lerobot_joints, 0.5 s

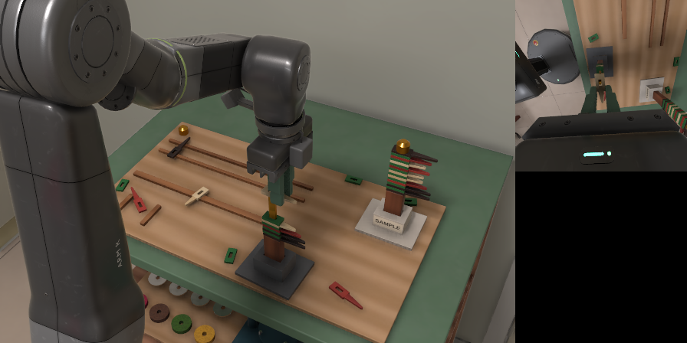R joints 5 21 94 0 65 99, 466 -102 1028, 0 0 -100, 97 -25 0, 15. Torso joints 447. Base. Camera -165 -300 1655, 70 26 -66, 31 -95 -4
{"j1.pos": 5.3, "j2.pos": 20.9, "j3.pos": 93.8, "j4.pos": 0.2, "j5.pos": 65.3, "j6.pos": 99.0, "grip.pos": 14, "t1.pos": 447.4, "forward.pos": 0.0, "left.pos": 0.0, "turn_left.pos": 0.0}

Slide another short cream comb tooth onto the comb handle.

{"j1.pos": 5.3, "j2.pos": 21.6, "j3.pos": 94.4, "j4.pos": 0.2, "j5.pos": 63.9, "j6.pos": 99.0, "grip.pos": 0, "t1.pos": 447.4, "forward.pos": 0.0, "left.pos": 0.0, "turn_left.pos": 0.0}
